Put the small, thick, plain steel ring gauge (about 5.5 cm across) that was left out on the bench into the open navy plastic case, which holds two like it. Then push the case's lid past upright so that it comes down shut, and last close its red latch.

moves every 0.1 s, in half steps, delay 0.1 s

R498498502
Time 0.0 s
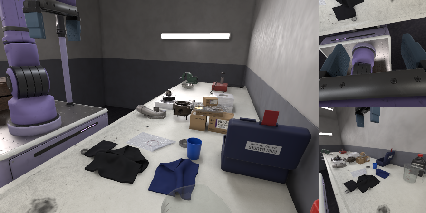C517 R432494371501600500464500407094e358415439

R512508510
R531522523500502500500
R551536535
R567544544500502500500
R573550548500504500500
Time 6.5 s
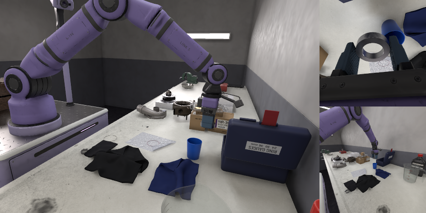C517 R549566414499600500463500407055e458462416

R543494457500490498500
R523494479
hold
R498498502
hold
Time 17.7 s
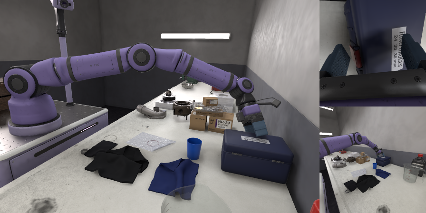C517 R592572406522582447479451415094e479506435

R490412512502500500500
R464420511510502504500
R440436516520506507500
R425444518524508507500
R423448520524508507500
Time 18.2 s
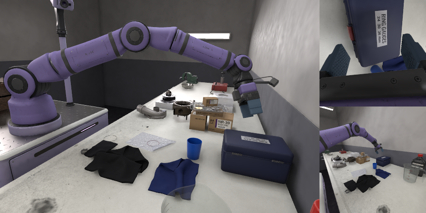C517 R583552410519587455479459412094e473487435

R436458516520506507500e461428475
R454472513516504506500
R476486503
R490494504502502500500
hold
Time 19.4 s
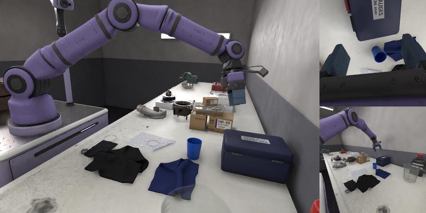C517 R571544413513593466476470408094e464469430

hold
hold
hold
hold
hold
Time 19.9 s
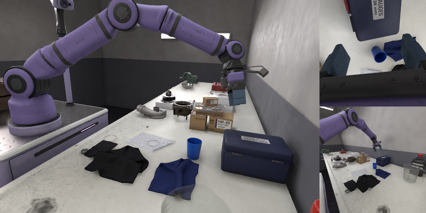C517 R571544413513593466476470408094e464469430

hold
hold
hold
hold
hold
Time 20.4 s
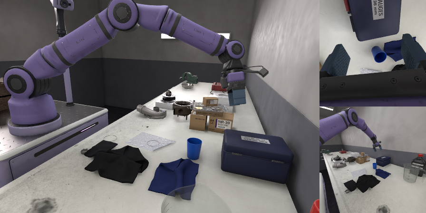C517 R571544413513593466476470408094e464469430

done
